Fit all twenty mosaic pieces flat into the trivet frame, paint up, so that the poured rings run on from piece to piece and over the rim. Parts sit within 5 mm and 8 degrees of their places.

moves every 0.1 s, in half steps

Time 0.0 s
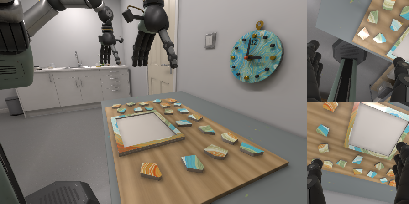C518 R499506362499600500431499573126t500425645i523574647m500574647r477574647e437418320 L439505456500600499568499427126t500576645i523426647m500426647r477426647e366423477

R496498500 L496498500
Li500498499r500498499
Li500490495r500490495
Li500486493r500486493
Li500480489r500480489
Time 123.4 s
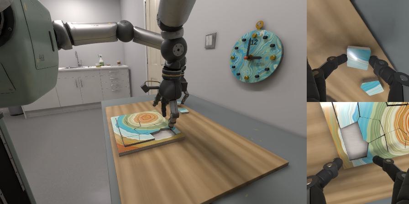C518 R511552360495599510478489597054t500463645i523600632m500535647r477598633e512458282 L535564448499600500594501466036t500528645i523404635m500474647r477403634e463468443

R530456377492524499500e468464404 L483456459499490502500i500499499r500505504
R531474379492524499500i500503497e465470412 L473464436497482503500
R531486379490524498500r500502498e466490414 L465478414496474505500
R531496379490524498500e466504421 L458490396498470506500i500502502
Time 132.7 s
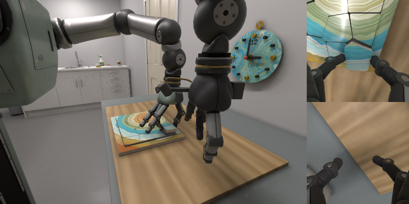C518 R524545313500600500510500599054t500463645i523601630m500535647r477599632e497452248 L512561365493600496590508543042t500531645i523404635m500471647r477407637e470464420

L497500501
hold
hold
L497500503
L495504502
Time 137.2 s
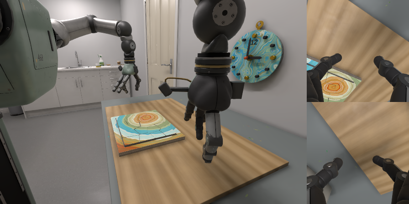C518 R524545313500600500510500599054t500463645i523601630m500535647r477599632e497452247 L467545446500600500568500573058t500538645i523398629m500463647r477398629e408452483

hold
hold
hold
L498498499
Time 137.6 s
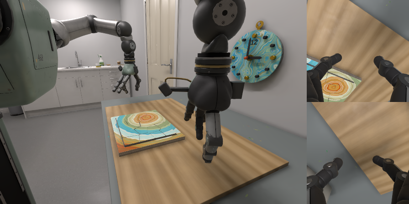C518 R524545313500600500510500599054t500463645i523601630m500535647r477599632e497452247 L467545446500600500568500573058t500538645i523398629m500463647r477398629e408452483

hold
hold
hold
hold
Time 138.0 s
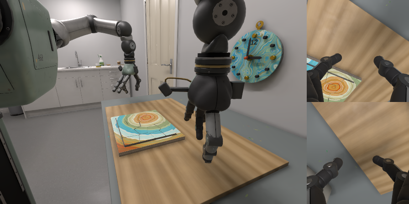C518 R524545313500600500510500599054t500463645i523601630m500535647r477599632e497452247 L467545446500600500568500573058t500538645i523398629m500463647r477398629e408452483

done
